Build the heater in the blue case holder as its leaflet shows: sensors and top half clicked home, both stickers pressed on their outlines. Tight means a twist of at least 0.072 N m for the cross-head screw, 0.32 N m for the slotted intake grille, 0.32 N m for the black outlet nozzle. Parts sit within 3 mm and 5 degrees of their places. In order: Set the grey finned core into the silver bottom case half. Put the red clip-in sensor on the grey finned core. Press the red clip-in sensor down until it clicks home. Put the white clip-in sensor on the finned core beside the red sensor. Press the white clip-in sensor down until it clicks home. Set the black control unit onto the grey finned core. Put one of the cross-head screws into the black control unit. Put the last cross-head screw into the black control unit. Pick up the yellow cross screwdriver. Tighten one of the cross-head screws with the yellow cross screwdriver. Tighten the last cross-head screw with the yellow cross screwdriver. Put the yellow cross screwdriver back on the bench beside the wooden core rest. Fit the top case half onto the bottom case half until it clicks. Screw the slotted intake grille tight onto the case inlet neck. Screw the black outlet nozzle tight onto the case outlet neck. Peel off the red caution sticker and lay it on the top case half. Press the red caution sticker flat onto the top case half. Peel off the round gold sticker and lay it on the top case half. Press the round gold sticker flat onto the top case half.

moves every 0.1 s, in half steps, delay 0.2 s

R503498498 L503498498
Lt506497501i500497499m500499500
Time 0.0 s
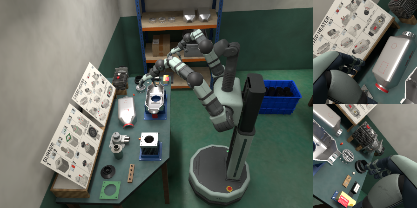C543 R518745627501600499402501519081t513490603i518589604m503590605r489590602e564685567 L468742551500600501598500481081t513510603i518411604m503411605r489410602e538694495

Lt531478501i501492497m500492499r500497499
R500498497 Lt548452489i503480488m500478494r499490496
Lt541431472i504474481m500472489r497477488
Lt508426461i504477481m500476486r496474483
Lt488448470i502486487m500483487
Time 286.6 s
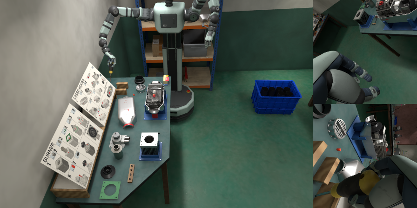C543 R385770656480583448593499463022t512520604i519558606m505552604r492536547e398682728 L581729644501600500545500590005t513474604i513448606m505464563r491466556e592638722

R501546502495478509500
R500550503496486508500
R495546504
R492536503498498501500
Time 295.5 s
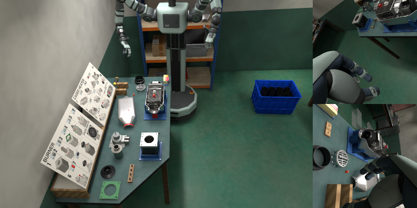C543 R418763691477593470566492425054t513505605i520572605m505573605r492534556e423656739 L582729633501600500553500585005t513474604i513448606m505464563r491466556e601638707

B516556443
B518559439
B519563435
B519565433
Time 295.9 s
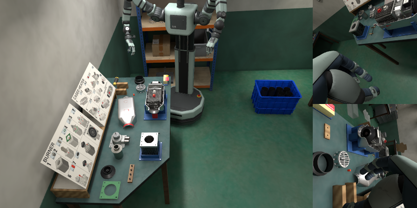C543 R427763699473593474553492415054t513505605i520572605m505573605r492534556e441656745 L580729615501600500566500575005t513474604i513448606m505464563r491466556e611638683

B520567431
B520567430
B520566431
B519565432
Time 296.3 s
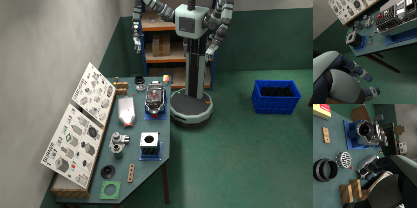C543 R442762704468593480534492406054t513505605i520572605m505573605r492534556e464656747 L574729591501600500580500560005t513474604i513448606m505464563r491466556e617638652

B519563434
B518561437
B516557442
B514552447
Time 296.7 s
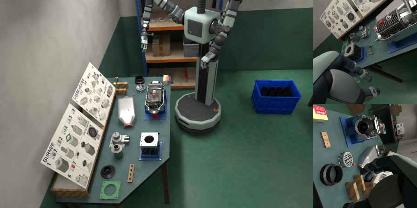C543 R456762708464593487515492401054t513505605i520572605m505573605r492534556e487656745 L563729570500600500590500543005t513474604i513448606m505464563r491466556e618638621

B513547452
B512541457
B510534464
B507527472
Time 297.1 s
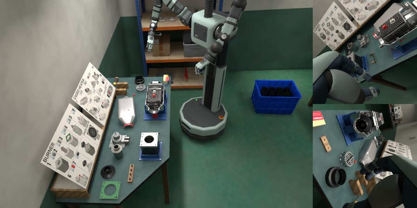C543 R468762707463593493499492400054t513505605i520572605m505573605r492534556e503656740 L552730555500600500596500528005t513474604i513448606m505464563r491466556e614638598

B505521479
B503513487
B501506494
B501504496
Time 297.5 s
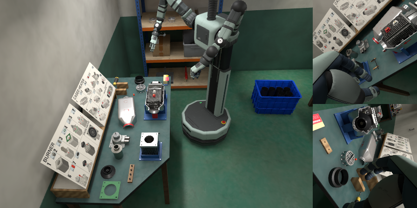C543 R473762707463593496491492401054t513505605i520572605m505573605r492534556e510656738 L545730548500600500598500521005t513474604i513448606m505464563r491466556e611638588

B504508492
B508515485
B512522479
B516528473
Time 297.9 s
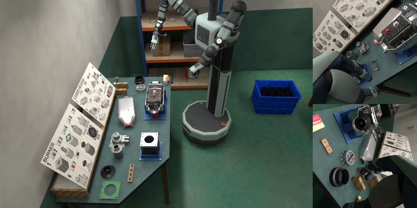C543 R475763708462593496489492401054t513505605i520572605m505573605r492534556e512656736 L543729548500600499598500519005t513474604i513448606m505464563r491466556e609638584

B519534468
B522539463
B524544457
B527548453
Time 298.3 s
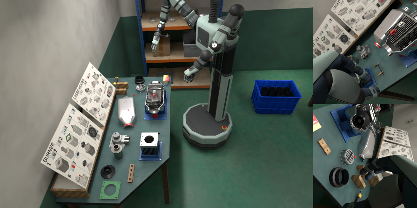C543 R478763703462593500481492402054t513505605i520572605m505573605r492534556e518656728 L532730537500600500599500510005t513474604i513448606m505464563r491466556e600638567

B530551449
R502498496 B532555446
B533558443
B535560441
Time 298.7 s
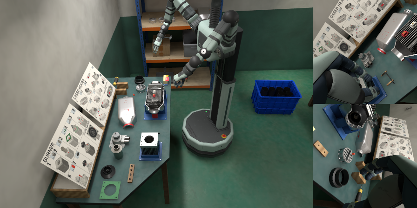C543 R482762697463593505467492406054t513505605i520572605m505573605r492534556e526656715 L512729525500600499600500495005t513474604i513448606m505464563r491466556e583638544

B536561440
B537562439
B537562438
B537562438
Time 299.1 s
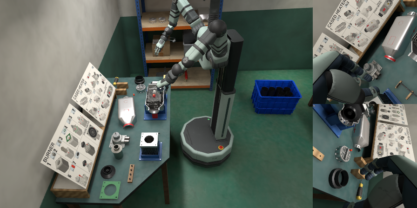C543 R487762687464593512450492414054t513505605i520572605m505573605r492534556e533656697 L485729513500600499597500478005t513474604i513448606m505464563r491466556e558638519

B535561440
B534559442
B533557444
B532554447
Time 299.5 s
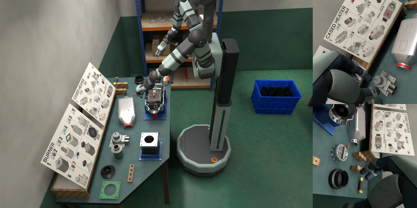C543 R489762677467593519435492424054t513505605i520572605m505573605r492534556e536656679 L455730507500600499592500460005t513474604i513448606m505464563r491466556e529638499

B529551450
B526546454
B524542459
B521537464
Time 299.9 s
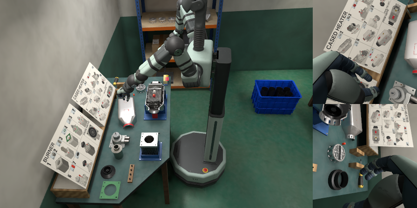C543 R489762669471593524424492435054t513505605i520572605m505573605r492534556e537656663 L429730505500600500584500446005t513474604i513448606m505464563r491466556e502638486

B518532469
B514526475
B511520481
B507514486
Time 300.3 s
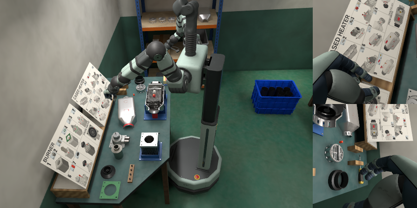C543 R489762663473593527418492444054t513505605i520572605m505573605r492534556e536656654 L412730507500600500578500438005t513474604i513448606m505464563r491466556e484638481

B503507493
hold
hold
hold
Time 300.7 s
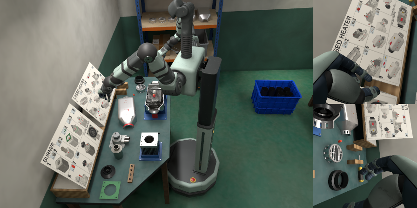C543 R489762661474593527416493446054t513505605i520572605m505573605r492534556e536656651 L407730507500600500576500435005t513474604i513448606m505464563r491466556e480638479

hold
hold
hold
hold
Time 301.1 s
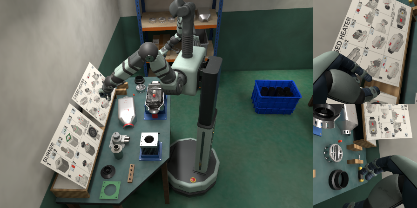C543 R489763662474593527416492446054t513505605i520572605m505573605r492534556e535656651 L407729508500600499576500435005t513474604i513448606m505464563r491466556e480638480

hold
hold
hold
Lt503499500i499496500
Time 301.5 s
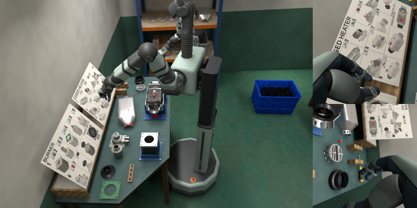C543 R489763661474593527416492446054t513505605i520572605m505573605r492534556e535656651 L407729508500600499576500435005t513474604i513448606m505464563r491466556e480638480

Lt522490498i499482501m499499512r500501505
Lt538474488i502455493m497474539r499495526
Lt537461474i506443481m496430536r496461544
Lt517454465i508456478m498416510r494417523
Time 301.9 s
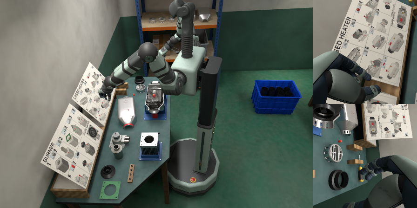C543 R489763661474593527416492446054t513505605i520572605m505573605r492534556e535656651 L407729508500600499576500435006t527469604i512436607m505464571r492467559e480638480

Lt497462468i508476483m501439487r494424502
Lt490478482i505490491r499456485
Li502495495m501491492
Lt495497499m501494494r500494494
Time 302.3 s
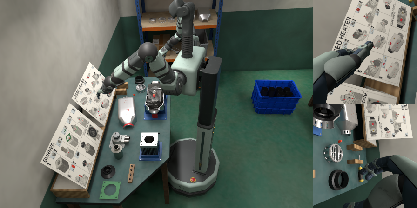C543 R489763661474593527416492446054t513505605i520572605m505573605r492534556e535656651 L407729508500600499576500435025t554418566i521383585m503379593r485389592e480638480

Rt504502500i500503500 Lr500495495
Rt526517499i500513498m500510501r500499505 Lr500496495
Rt543537488i501533489m500524500r499507528 Lm500499499
Rt541555473i502538482m499541491r496542544
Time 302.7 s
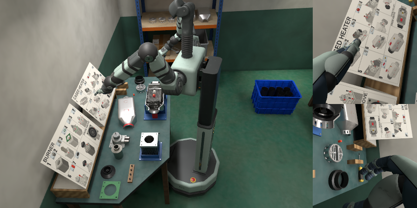C543 R489763661474593527416492446054t516507605i520574605m505573605r492534556e535656651 L407729508500600499576500435025t547413563i522379581m504372586r485379583e480638480

Rt515561462i501528483m498540484r494579526
Rt490549467m498529482r495579496
Rt484528481i500506494
Rt490510494i501505494m500506493r499516486
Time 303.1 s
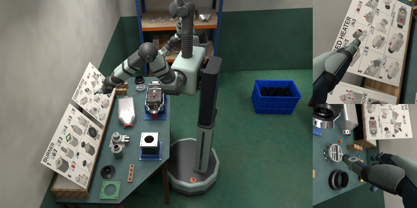C543 R489763661474593527416492446035t563569574i522614588m504619595r487592601e535656651 L407729508500600499576500435025t547413563i522379581m504371586r485378582e480638480

Rt494502500m500503497r500504495
R495500491496508498500t497501501 L503510513499496493500
R484500480488522497500i500501499r500501499 L503528536501488479500
R472502468478536495500 L502548560501480466500
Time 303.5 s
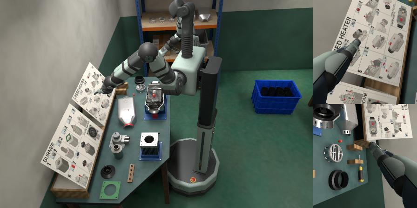C543 R489763661474593527416492447025t547587563i523620582m503629585r485621582e535656651 L407730508500600499576499435025t547413563i522379581m504371586r485378582e479638481

R465502459471546492500 L501562578501476456500
R461502454470552491500 L503568587500472452500
R462502451470552491500 L507570589500472449500
R463502450468552492500 L508570588501472450500
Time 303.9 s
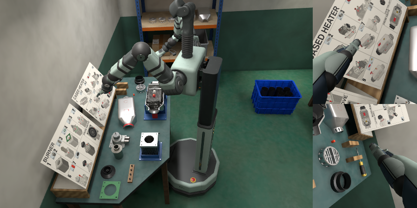C543 R483763654486598516404490475025t547587563i523620581m503629586r485622582e528654647 L408741523528596502582477447025t547413563i522379581m504371586r485378582e464644492

R463502453468554492500 L507570586501472450500
R463502453468554492500 L507570586501470450500
R463502453468552492500 L508572588501470450500
R464504452468552492500 L509574582501474453500
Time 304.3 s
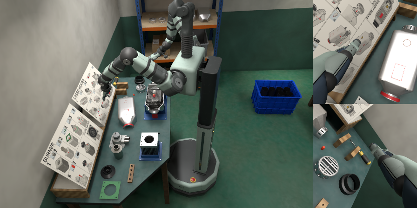C543 R475765643496600497401496516025t547587563i523620581m503629586r485622582e516651636 L411755542561578511576446464025t547413563i522379581m504371586r485378582e448660502

R463504453468554492500 L509578572501476459500
R466504453468554492500 L508578552502482470500
R466502453468554492500 L508574529502490483500
R466502453468554492500 L507554512502494493500
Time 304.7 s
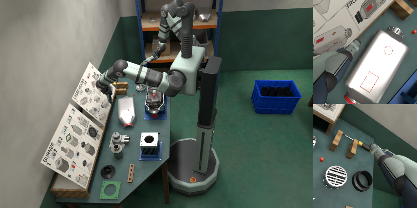C543 R467766633497597475415511552025t547587563i523620581m503629586r485622582e505650622 L412771560580554524559423478025t547413563i522379581m504371586r485378582e437683509

R468504454468552492500 L505524503
R468506454468552492500 L502504499
R468506454467554490500
R467506455467554490500e480512475
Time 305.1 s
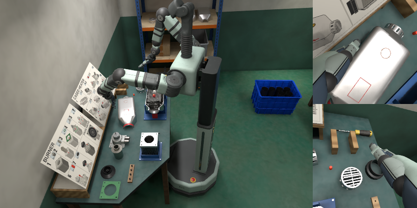C543 R459767622489589456442531576025t547587563i523620581m503629586r485622582e499650613 L413781562582549528556420479025t547413563i522379581m504371586r485378582e435690510

R466506453468552492500e481514482
R467504452468552492500
R468504454470554491500
R468506454470554491500
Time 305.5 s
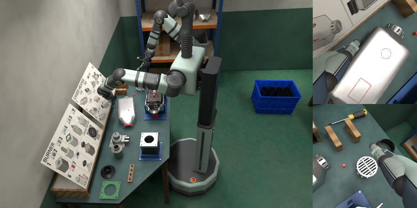C543 R451768612475578443477553582025t547587563i523620581m503629586r485622582e496653609 L413781562582550528556420479025t547413563i522379581m504371586r485378582e435690510

R469506451468552492500
R469506451468552492500
R468506454468554492500
R470506452468554492500
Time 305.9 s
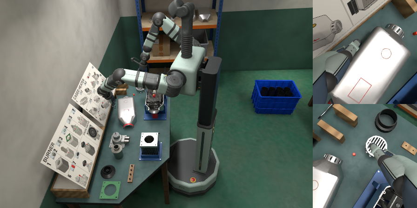C543 R443769601457567440513571570025t547587563i523620581m503629586r485622582e493656610 L413781562582550528556420479025t547413563i522379581m504371586r485378582e435690510

R469504451468552492500
R469504451468552492500
R469506451467552490500
R467506449467552490500
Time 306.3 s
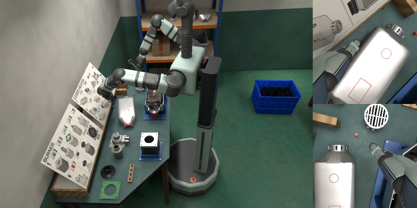C543 R435770591438557447540582541025t547587563i523620581m503629586r485622582e490661614 L413781562582550528556420479025t547413563i522379581m504371586r485378582e435690510

R467504449470554491500
R471510451471550492500
R474520457474544493500
R480536468479534493500
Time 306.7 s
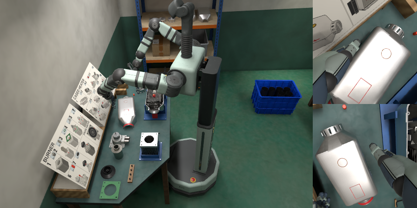C543 R427772580423552462555583502025t547587563i523620581m503629586r485622582e486669616 L413781562582550528556420479025t547413563i522379581m504371586r485378582e435690510

R489552480488520497500e475564510
R497546492494508499500e482554512
R503524500
hold
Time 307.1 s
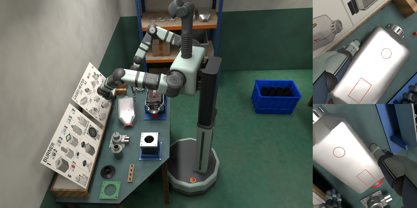C543 R422781574418551472556580479025t547587563i523620581m503629586r485622582e481680617 L412781562582550528556420479025t547413563i522379581m504371586r485378582e435690510

hold
hold
hold
R501498502
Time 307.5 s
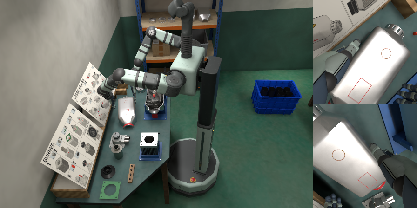C543 R423782575418550472556580479025t547587563i523620581m503629586r485622582e481680617 L413781562582550528556420479025t547413563i522379581m504371586r485378582e435690510

R501498504
hold
hold
hold
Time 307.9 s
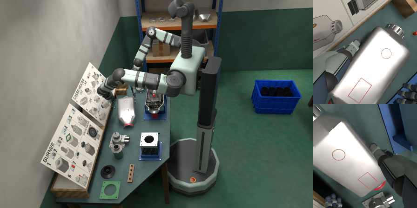C543 R422782575418550472556580479025t547587563i523620581m503629586r485622582e481680618 L412781562582550528556420479025t547413563i522379581m504371586r485378582e435690510

R510524497 L503522500498500501500
R516550495501496502500 L504548499
R515566496 L504564499
R507568499 L503566500
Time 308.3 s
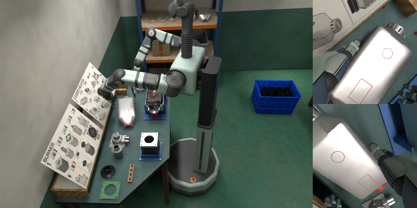C543 R424787574418550471556580480025t547587563i523620581m503629586r485622582e480684617 L413786562582550527556420479025t547413563i522379581m504371586r485378582e435694511

R503564498 L504560502
R500552500 L508546501
R497528500 L512524503
R494508499 L514506502
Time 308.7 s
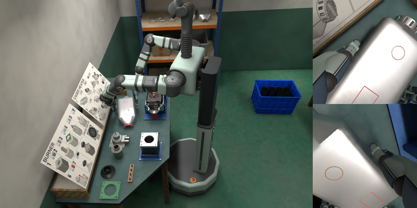C543 R424801574418550471556580481025t547587563i523620581m503629586r485622582e477696616 L413799562582550527556420479025t547413563i522379581m504371586r485378582e435705513

hold
R500498500
hold
hold
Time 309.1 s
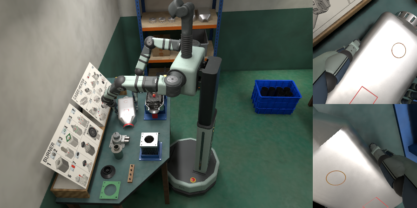C543 R423802574418550471556580481025t547587563i523620581m503629586r485622582e477698616 L414800562582550528556420479025t547413563i522379581m504371586r485378582e435705513

R502498499 L504498502
R499496496 L507498505
R497496492 L509500508
R495496491t501500500 L510500510
R494496489 L510500510r500501501
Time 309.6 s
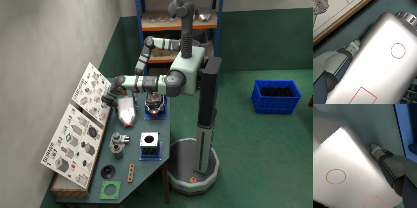C543 R423802573418550471556580481025t547587562i523620581m503629586r485622582e476698615 L415800563582551528556420480026t547413563i522379581m504371585r485378581e435705513

R493494491498500501500t500499501 L510500510i501501501
R494496492i500499501 L512500508r500501502
Rt497500503 Li502502502
Rt496500503i499499502 Li502503503m501502503r501502503
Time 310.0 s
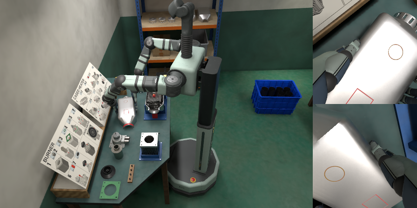C543 R422802572419551471557580481026t551587560i523621581m503629585r485622581e476698614 L415800564581551528557420481027t547413563i521378579m503370584r484377580e435705514

Ri499499502 Li502503504m501503503r501502502
hold
Rt496499504i499499501 Li502503504m501503503r501502503
R495494494t495499504 L511498504r502503504
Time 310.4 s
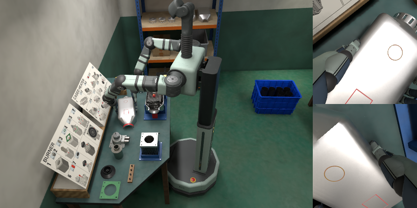C543 R422802572419551471557580481025t550587560i522621581m503629585r485622581e476698614 L415800565581552528558421481027t547413563i522378579m503370584r484377580e435705514

R494494492 L513500507
R491496492t494499505i500499501 Lm501503504r502504504
R492496493t493499505 Li502504504
R491496492 L515500509m502504504
